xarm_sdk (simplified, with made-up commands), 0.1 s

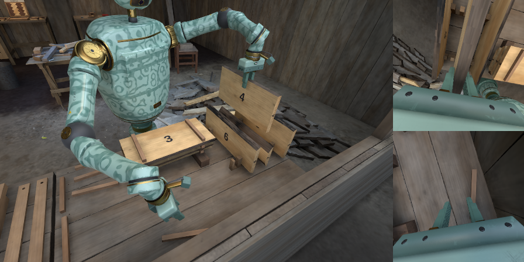R 574 -392 96, 23 32 -92, 83 -56 2, 38. L 549 195 307, 0 -1 -100, -48 -88 1, 20. Base. Camera 780 -644 671, -40 68 -61, 85 53 3
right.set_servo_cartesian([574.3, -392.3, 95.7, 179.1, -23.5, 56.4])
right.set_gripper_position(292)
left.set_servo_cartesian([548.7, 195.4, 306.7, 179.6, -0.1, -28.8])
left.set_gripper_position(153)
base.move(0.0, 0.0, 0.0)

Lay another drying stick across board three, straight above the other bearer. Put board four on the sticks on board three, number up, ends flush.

right.set_servo_cartesian([588.9, -426.6, 81.2, 179.6, -24.0, 44.3])
left.set_servo_cartesian([548.0, 195.3, 309.7, 179.5, -0.2, -28.9])
left.set_gripper_position(0)
base.move(-0.1, 0.0, 0.0)
